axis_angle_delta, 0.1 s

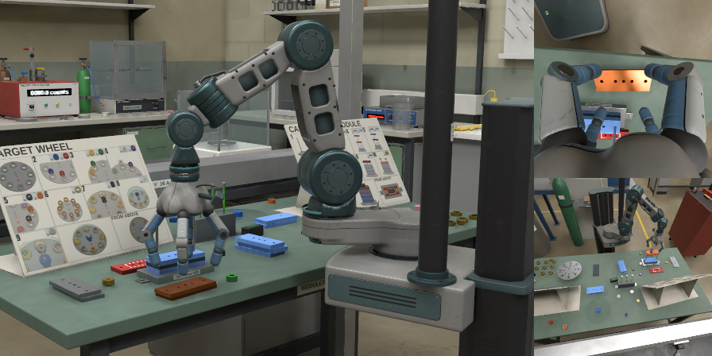R 398 313 931, 0 0 -100, 82 57 0, 97, tips 0 -58 157, 58 0 158, 0 58 157, -59 0 157. Base. Camera -549 1473 1342, 54 -83 -16, -84 -55 1

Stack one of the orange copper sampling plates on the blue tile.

position: -0.1 0.1 -3.1; gripper: 8.6; thumb: 0.0 0.7 0.0; index: -1.0 0.0 -0.1; middle: 0.0 -1.0 -0.1; ring: 1.0 0.0 -0.1
base: 0.0 0.0 0.0
